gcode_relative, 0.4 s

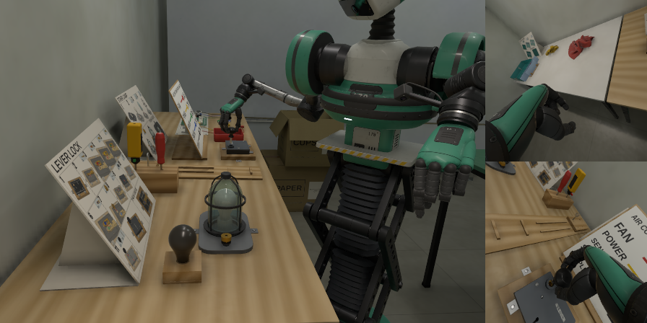R -117 -634 124, 0 0 -100, 97 -26 -1, 36, tips 15 19 124, 24 69 125, 7 70 125, -10 43 56, -22 41 51. L 459 258 240, 0 0 -100, -100 0 0, 15, tips 15 -26 125, 15 -68 126, 6 -43 74, -10 -40 66, -21 -39 59. Base. Camera 1096 363 488, -76 -58 -31, -62 79 4

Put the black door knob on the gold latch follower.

T1 G91 G1 X-1.8 Y-0.1 Z-15.2 A-0.5 B0.9 C0.7 S21.2
T2 G91 G1 X0.0 Y0.0 Z0.0 A0.0 B0.0 C0.0 S15.4
